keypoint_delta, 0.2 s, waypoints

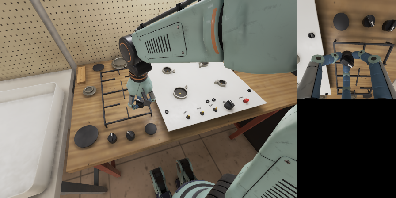R -34 426 306, -1 100 0, -98 -1 20, 30, tips 0 -21 145, 20 12 145, -21 12 146. Base. Head -17 53. Camera 1350, 0 79 61, 100 0 0

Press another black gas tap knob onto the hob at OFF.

R549500500486500498518500502t500532480i462476467m540478467 B500500500
